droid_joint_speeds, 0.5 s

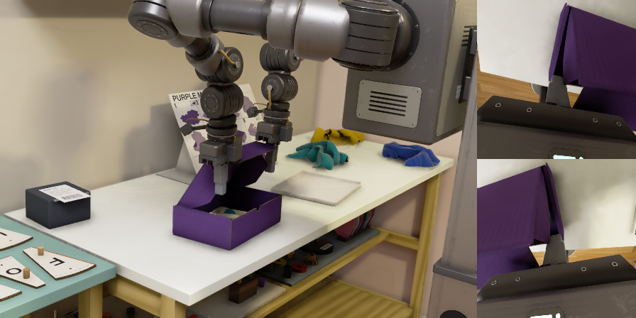R joints 88 18 -110 107 -66 -7 -6, 452 -105 946, 0 8 -100, 7 -99 -8, 0. L joints 96 18 -122 114 -55 -8 6, 435 130 945, 1 -8 -100, 7 -99 8, 0. Torso joints 844. Camera -382 1250 1390, 55 -80 -26, -81 -58 6

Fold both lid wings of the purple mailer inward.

[-0.19, 0.11, -0.04, 0.01, 0.17, -0.17, -0.16, 1.00, -0.23, 0.09, -0.05, -0.03, 0.16, -0.21, -0.18, 1.00, 0.000]
